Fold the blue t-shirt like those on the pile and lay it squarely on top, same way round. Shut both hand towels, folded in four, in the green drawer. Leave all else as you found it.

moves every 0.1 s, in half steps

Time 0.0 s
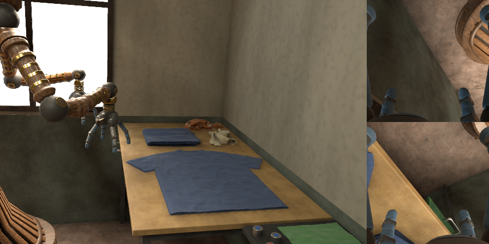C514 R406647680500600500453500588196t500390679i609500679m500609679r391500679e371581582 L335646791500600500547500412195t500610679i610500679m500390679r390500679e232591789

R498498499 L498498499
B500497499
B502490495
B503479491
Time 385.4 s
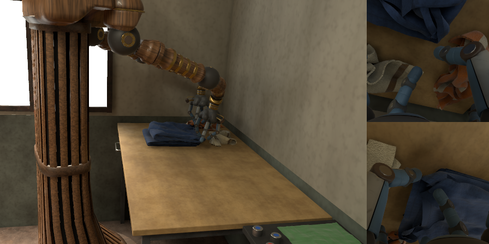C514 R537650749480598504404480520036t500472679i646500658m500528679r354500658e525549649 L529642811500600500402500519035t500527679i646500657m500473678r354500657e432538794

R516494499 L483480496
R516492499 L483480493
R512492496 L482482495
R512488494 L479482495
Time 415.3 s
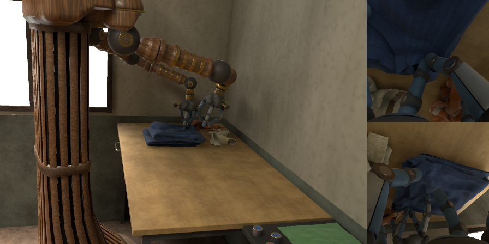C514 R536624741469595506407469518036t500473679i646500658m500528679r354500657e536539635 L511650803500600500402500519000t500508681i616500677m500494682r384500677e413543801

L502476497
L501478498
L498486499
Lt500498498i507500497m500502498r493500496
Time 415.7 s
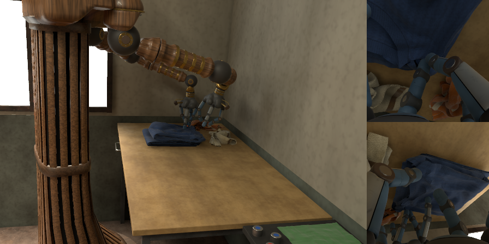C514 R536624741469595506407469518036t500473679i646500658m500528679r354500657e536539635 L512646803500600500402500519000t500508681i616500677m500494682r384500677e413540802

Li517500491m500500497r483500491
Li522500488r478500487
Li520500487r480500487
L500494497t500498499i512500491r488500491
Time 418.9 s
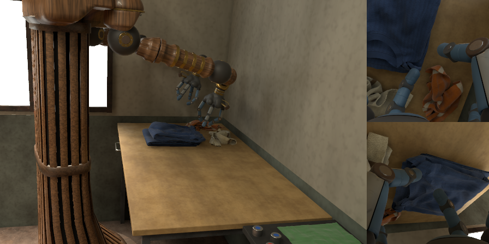C514 R536624741470595506407469518036t500473679i646500658m500528679r354500657e536539635 L502609807464593491410468530050t500535679i646500657m500465679r354500657e426520801

R505494486498506496500t500493500m500507500 L495496489500506497500t500506500m500494500
R508492486498506496500t500487500m500512500 L494496488499506494500t500512500m500488500
R508492486498506496500t500483500m500517500 L494496488499508494500t500516500m500484500
R507492483498508496500t500482500m500518500 L494496488499508494500t500518500m500481500
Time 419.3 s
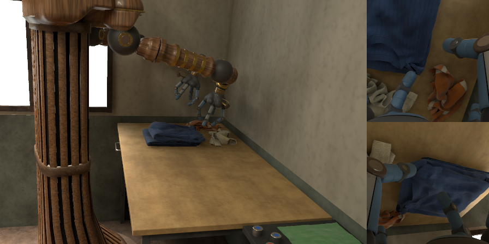C514 R538623738473596506407472523064t500458679i646500658m500541679r354500657e537538633 L501609805467594493411471535076t500548679i646500657m500453679r354500657e423520802

R507492483497508498500t500482500m500519500 L495496487499508494500t500518500m500481500
R507492483495508497500t500485500m500516500 L496496485499508494500t500518500m500481500
R509492484496508495500 L493496485499508494500t500518500m500481500e493496503
R510490482496508495500 L493496485499510494500t500518500m500481500
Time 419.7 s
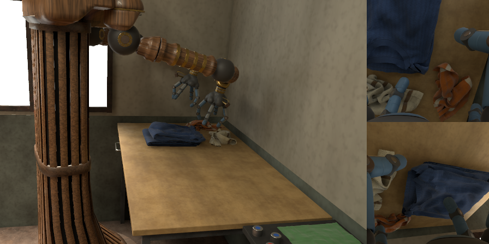C514 R541622735476597505408476530098t500441679i646500658m500558679r354500657e538536630 L500609803470595494412475541121t500571679i646500657m500430679r354500657e419519804

R509490480496508495500 L494496484499510494500t500518500m500481500
R509492480496508495500 L494496484500510493500t500518500m500481500
R510490482496508495500 L493494485500510493500t500518500m500481500
R511490481495508497500 L493494485499510494500t500516500m500484499
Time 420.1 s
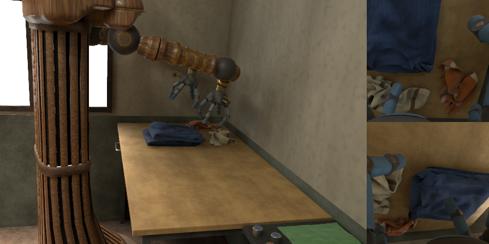C514 R543620732480598503409480537100t500440679i646500658m500559679r354500657e540534627 L500608800475597496415480548167t500594679i646500657m500407680r354500657e415518805

R509490480495510497500 L493496483499510494500
R508492481496510495500e505484496 L493496483497510493500
R508490481496508495500e504484501 L494496484499510492500t500500499
R511488481495508494500 L493496485500510493500t500499500
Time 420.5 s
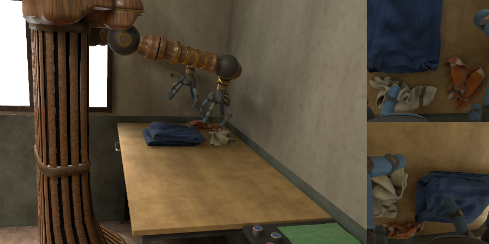C514 R546618728484599501411485544100t500440679i646500658m500559679r354500657e541531625 L499608797480598497418484555180t500600679i646500657m500400679r354500657e411518807

R511490481496508495500 L493496485499510494500
R511492481496508495500 L494496484499510494500
R510492482496510495500 L494496484499510494500
R507490483496508495500 L493496485499508494500e493498503
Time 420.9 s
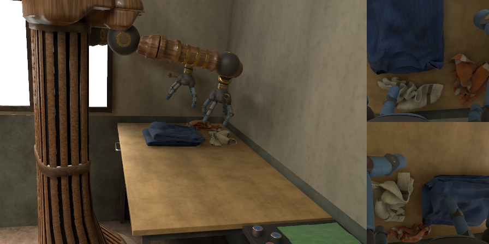C514 R548617725487599500414489549100t500440679i646500658m500559679r354500657e542529622 L498608795483599498421488560180t500600679i646500657m500400679r354500657e407518808

R507490483495508497500 L495496487499508494500
R510492482495508497500 L495496487499508494500
R510492482496508495500 L495496487499508494500
R507494483498506496500 L495496487499508494500
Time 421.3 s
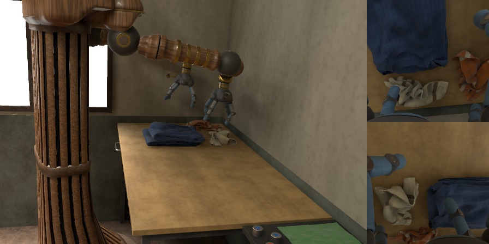C514 R550615721491600497417494555100t500440679i646500658m500559679r354500657e543528621 L497607792488599498425492566180t500600679i646500657m500400679r354500657e404518809

R506494485498506496500 L495496487499508494500
R508492486497506498500 L495496487499508494500
R506492487497506498500e499490504 L495496489499506494500
hold
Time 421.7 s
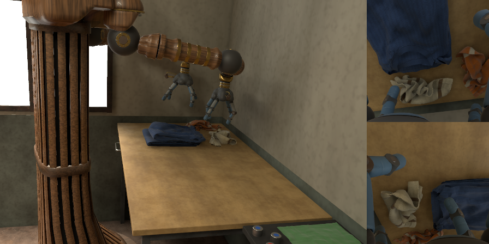C514 R552614719493600495419497559100t500440679i646500658m500559679r354500657e544526619 L496607790492600498428495570180t500600679i646500657m500400679r354500657e400518810

hold
hold
hold
L490498490500504500500
L480498483500508500500
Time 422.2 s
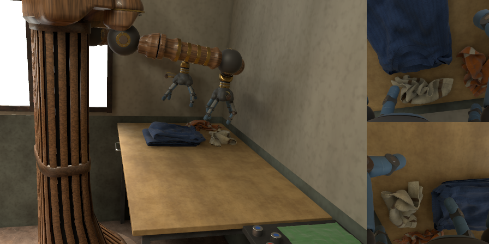C514 R552614719493600495419497559100t500440679i646500658m500559679r354500657e544525619 L495607790492600498429495570180t500600679i646500657m500400679r354500657e400518810

L475500480501510498500
L475500480500510497500
L475502480500510497500
L477504481501512498500e489500502
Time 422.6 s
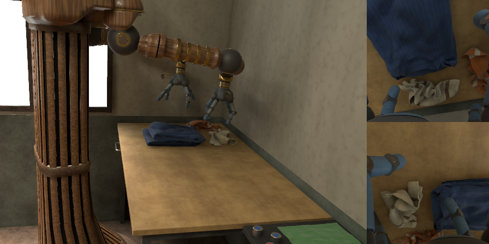C514 R552614719493600495419497559100t500440679i646500658m500559679r354500657e544525619 L491607787493600499434496575180t500600679i646500657m500400679r354500657e394519811

L475504480501512498500e489498502
L473506479500512497500e484506501
L473508479500512497500e484508501
L473508479500512497500
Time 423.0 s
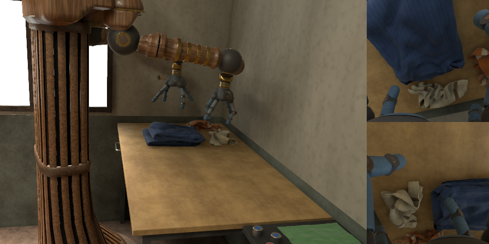C514 R552614719493600495419497559100t500440679i646500658m500559679r354500657e544525620 L485609782495600500442497582180t500600679i646500657m500400679r354500657e390519811

L472508478498512499500
L473510476498512499500
L473512479501514498500
L473514479501514498500
